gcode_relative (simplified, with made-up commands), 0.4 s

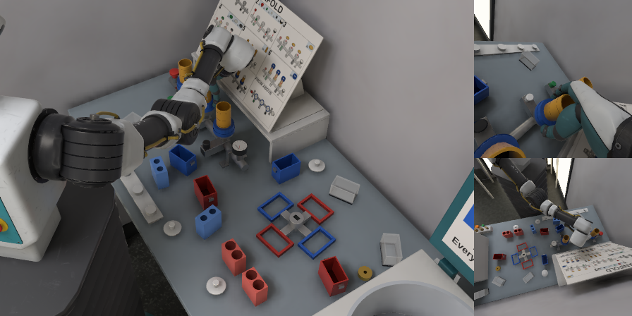R 609 -231 115, -1 0 -100, 37 93 0, 57, tips 15 11 124, 21 83 125, 4 83 125, -12 83 121, -28 85 109. Base. Camera -555 -525 1186, 66 11 -74, 17 -99 0

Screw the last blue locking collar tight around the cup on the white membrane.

G91 G1 X-0.2 Y0.1 Z-0.6 A-0.4 B-0.1 C-13.7 S51.2
M100 (thumb) -0.2 5.0 0.1
M100 (index) 0.1 -1.6 0.1
M100 (middle) 0.0 -0.3 0.1
M100 (ring) -0.2 -4.7 0.0
M100 (little) 0.1 -5.5 0.2
